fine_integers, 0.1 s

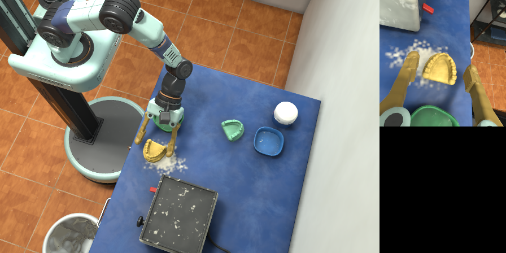R 355 -169 37, -6 -76 -65, -100 8 0, 76. Camera 526 -428 978, -10 34 -94, 95 31 1
35471,-16863,3658,16274,-17695,7462,7598

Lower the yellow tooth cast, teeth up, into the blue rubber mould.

35478,-16862,3684,16325,-17723,7375,4198
